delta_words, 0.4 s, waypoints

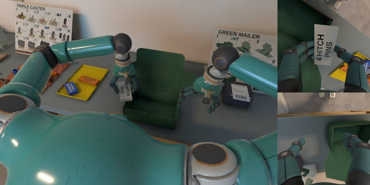R 226 521 487, -12 99 12, -96 -15 24, 100, tips 0 -59 145, 12 58 147, -12 58 146. L -50 571 627, 2 100 3, -98 2 -20, 50, tips 0 35 145, 12 -31 146, -12 -32 146. Base. Camera 1551, 1 68 73, 100 -2 0

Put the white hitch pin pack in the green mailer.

R right 0 close 1t500499500i500500500m500500500 L right 158 down 17 near 31 tipnear 1 cw 25 tipleft 1 close 15t500495499i500505499m500505499 B500500500
